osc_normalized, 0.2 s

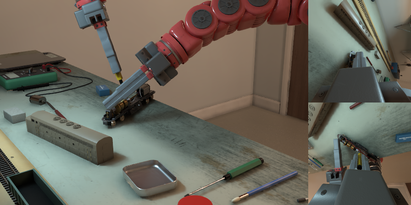R 598 -258 948, -16 29 -94, -55 -82 -16, 10. L 655 -185 899, 79 -23 -57, 43 -45 78, 0. Camera 991 447 1140, -54 -78 -32, -82 58 -3

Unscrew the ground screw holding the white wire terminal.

[-0.005, 0.002, 0.005, -0.012, -0.014, -0.002, 0.99, 0.000, 0.000, 0.000, 0.000, 0.000, 0.000, 1.00]
